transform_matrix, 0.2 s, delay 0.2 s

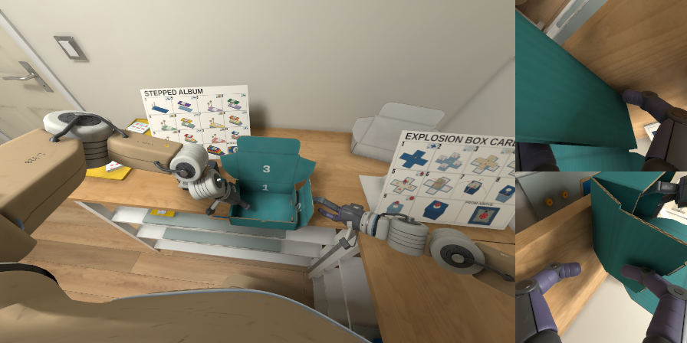R 405 -113 64, 45 75 -49, -7 57 82, 48, tips 0 -33 130, 0 32 131. L 413 151 7, 42 -19 -89, 49 87 5, 52, tips 0 35 133, 0 -34 133. Base. Head 12 50. Camera 94 15 574, 63 13 -77, 21 -98 0
right matrix: -0.890 -0.065 0.451 0.405 0.337 0.572 0.748 -0.113 -0.307 0.817 -0.488 0.064; gripper: 0.048; thumb: 0.000 -0.033 0.130; index: 0.000 0.032 0.131
left matrix: -0.766 0.490 0.415 0.413 0.455 0.871 -0.187 0.151 -0.453 0.046 -0.890 0.007; gripper: 0.052; thumb: 0.000 0.035 0.133; index: 0.000 -0.034 0.133
base: 0.000 0.000 0.000
head: 0.208 0.874

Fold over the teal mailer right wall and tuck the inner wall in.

right matrix: -0.889 -0.062 0.453 0.403 0.342 0.568 0.749 -0.102 -0.304 0.821 -0.484 0.068; thumb: 0.000 -0.032 0.131
left matrix: -0.763 0.490 0.422 0.411 0.466 0.869 -0.166 0.152 -0.448 0.070 -0.891 -0.004; gripper: 0.070; thumb: 0.000 0.036 0.133; index: 0.000 -0.052 0.139
